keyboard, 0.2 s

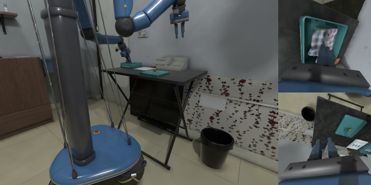R 238 -79 841, 21 92 32, -96 14 25, 22. L -99 107 1380, 35 83 43, 53 -55 65, 3. Base. Camera 922, 0 31 95, 100 0 0

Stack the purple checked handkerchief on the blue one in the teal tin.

L> a6 f13 s8 x1
